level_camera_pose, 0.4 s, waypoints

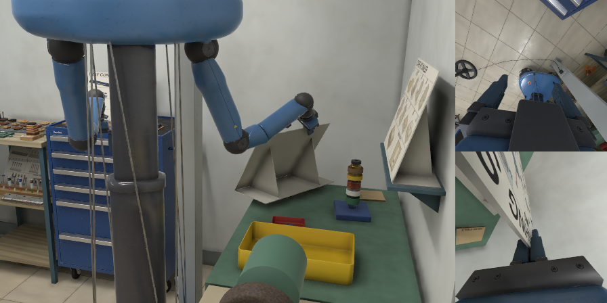R 354 471 1976, 25 67 70, -55 -49 67, 7. L -554 569 1999, 0 100 0, 99 0 13, 94. Base. Camera 1568, 0 28 96, 100 -2 0
R589618744525567570445451567007 L361642750500600500599500513094 B500500500

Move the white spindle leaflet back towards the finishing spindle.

R585618741503568574428451548000
